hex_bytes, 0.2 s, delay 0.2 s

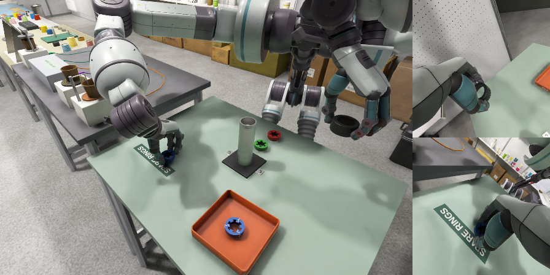R -143 521 588, 0 100 1, 46 -1 89, 41, tips 21 26 153, 30 87 155, 6 88 154. L 311 319 453, 0 100 1, -55 0 84, 50, tips 22 -22 153, 30 -93 155, 6 -92 155. Camera 544, -2 61 79, 100 3 0

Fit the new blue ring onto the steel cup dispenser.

6E389261F8077FC93EC7C800800800800800800800800800801800800800800800B64800800800800800800800800800
